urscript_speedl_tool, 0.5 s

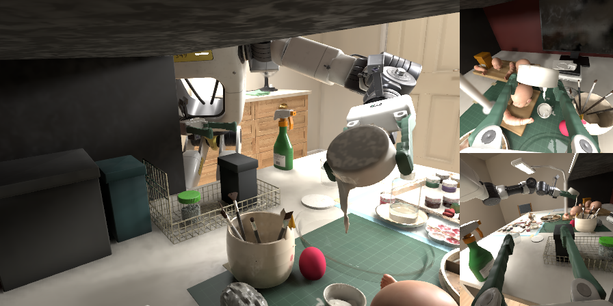R -36 193 976, 77 0 -63, -63 0 -77, 106. L 187 142 414, -50 33 -80, -76 28 59, 82. Camera 377, -1 27 96, 100 5 0

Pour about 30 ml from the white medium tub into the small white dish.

speedl(in_tool([0.000, -0.001, 0.001, 0.00, 0.00, 0.00]), a=5) # right
rq_move(36) # right
speedl(in_tool([-0.113, 0.034, 0.041, 0.03, -0.03, 0.00]), a=5) # left
rq_move(112) # left
